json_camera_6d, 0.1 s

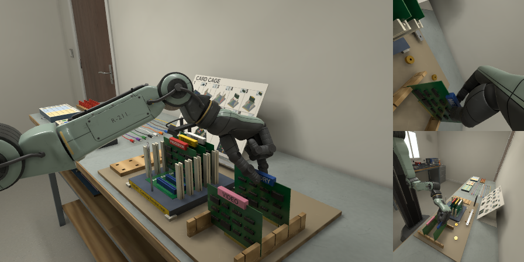R 141 94 657, 42 89 -14, 80 -30 52, 0, tips 20 43 148, 22 68 150, 8 52 82, -13 49 74. Base. Camera 447, -4 -95 -32
{"arm": {"position": [0.141, 0.094, 0.657], "rotation": [-0.421, 0.332, 0.844, 0.801, -0.300, 0.518], "gripper": 0.000, "thumb": [0.020, 0.043, 0.148], "index": [0.022, 0.068, 0.150], "middle": [0.008, 0.052, 0.082], "ring": [-0.013, 0.049, 0.074]}, "base": [0.000, 0.000, 0.000]}

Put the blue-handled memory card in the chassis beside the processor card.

{"arm": {"position": [0.139, 0.066, 0.647], "rotation": [-0.421, 0.330, 0.845, 0.802, -0.300, 0.517], "gripper": 0.000, "thumb": [0.021, 0.056, 0.144], "index": [0.025, 0.053, 0.144], "middle": [0.008, 0.052, 0.079], "ring": [-0.013, 0.049, 0.071]}, "base": [0.000, 0.000, 0.000]}
